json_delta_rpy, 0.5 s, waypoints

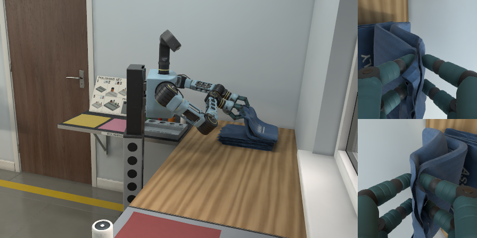R 548 79 203, 91 -9 -41, -40 13 -91, 2, tips 19 -11 129, 19 8 128, -19 10 129, -19 -8 129. L 615 270 204, 87 -28 -42, 40 -13 91, 3, tips 19 11 129, 19 -8 129, -19 -11 129, -19 10 129. Base. Camera 74 -1921 779, 4 95 -30, 100 -3 5

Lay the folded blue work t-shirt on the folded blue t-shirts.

{"right": {"position": {"x": -58.4, "y": 21.1, "z": -70.5}, "rotation": {"roll": 1.4, "pitch": 4.8, "yaw": 0.0}, "grip": 0.00, "thumb": {"thumb_x": 0.0, "thumb_y": 18.5, "thumb_z": -9.3}, "index": {"index_x": 0.0, "index_y": -26.1, "index_z": -16.3}, "middle": {"middle_x": 0.0, "middle_y": -29.4, "middle_z": -18.8}, "ring": {"ring_x": 0.0, "ring_y": 27.7, "ring_z": -17.4}}, "left": {"position": {"x": -58.2, "y": 21.1, "z": -70.8}, "rotation": {"roll": 1.5, "pitch": 4.5, "yaw": 0.0}, "grip": 0.00, "thumb": {"thumb_x": -0.1, "thumb_y": -17.7, "thumb_z": -9.0}, "index": {"index_x": 0.0, "index_y": 27.7, "index_z": -18.1}, "middle": {"middle_x": 0.0, "middle_y": 29.8, "middle_z": -19.2}, "ring": {"ring_x": 0.0, "ring_y": -29.1, "ring_z": -18.4}}, "base": {"forward": -0.1, "left": 0.0, "turn_left": 0.0}}
